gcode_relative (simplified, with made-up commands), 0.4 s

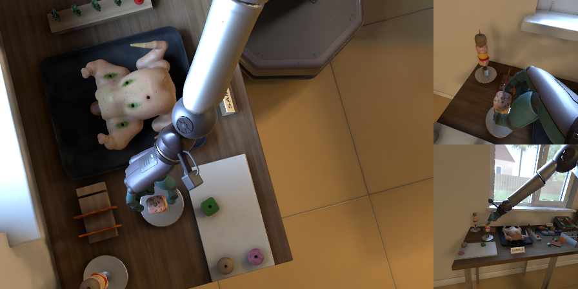R 743 224 150, 29 44 -85, 84 -54 0, 30, tips 15 16 125, 15 77 125, 6 44 69, -10 41 61, -22 40 56. Camera 667 311 1333, -7 -7 -99, -69 72 0

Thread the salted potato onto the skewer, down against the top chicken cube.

G91 G1 X-6.4 Y-9.6 Z25.2 A0.0 B0.0 C0.0 S31.3
M100 (middle) 0.0 0.0 2.8
M100 (ring) 0.1 -0.5 2.4
M100 (little) -0.4 0.1 1.2
